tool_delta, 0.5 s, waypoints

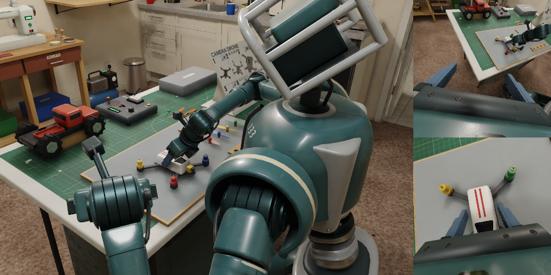R -105 621 974, -45 82 35, 61 0 79, 67. L -168 405 501, -27 58 76, 94 1 33, 110. Base. Camera 674, 0 48 87, 100 -1 0

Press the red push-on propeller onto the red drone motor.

R517535476500500499500 L500500500 B500500500
